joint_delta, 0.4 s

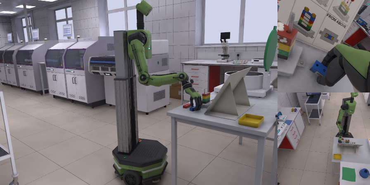R joints 16 22 83 -69 37, 561 -373 19, 0 0 -100, 79 -61 0, 34, tips 15 22 124, 20 71 125, 4 71 125, -12 70 122. Torso joints 745. Base. Camera 729 -1861 456, -35 91 -22, 94 35 -4

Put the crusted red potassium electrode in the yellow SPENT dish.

R508508542446511512t500495500i500507500m500507500r500508500
